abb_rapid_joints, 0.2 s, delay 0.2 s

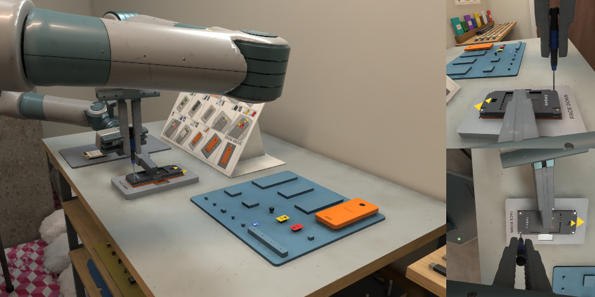R joints 80 50 -78 134 -92 98 -151, 441 -218 111, 0 0 -100, 81 -58 0, 12. L joints 61 16 -85 88 125 -37 109, 505 -216 40, -27 -90 -33, -96 29 0, 0. Torso joints 709. Base. Camera -183 -811 402, 82 47 -33, 50 -87 0
T_ROB_R: MoveAbsJ [79.6,49.8,-77.6,134.5,-92.1,97.8,-150.6], vmax, fine, tool0;
T_ROB_R: g_MoveTo 12.0;
T_ROB_L: MoveAbsJ [60.8,16.0,-85.2,87.8,125.3,-37.1,108.8], vmax, fine, tool0;
T_ROB_L: g_MoveTo 0.0;
Set_torso [708.5];
Set_base [0.0,0.0,0.0];

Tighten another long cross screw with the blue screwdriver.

T_ROB_R: MoveAbsJ [79.0,49.3,-77.3,134.5,-92.5,98.3,-92.3], vmax, fine, tool0;
T_ROB_R: g_MoveTo 0.1;
T_ROB_L: MoveAbsJ [60.9,16.0,-85.3,87.8,125.3,-37.1,108.9], vmax, fine, tool0;
Set_torso [707.4];
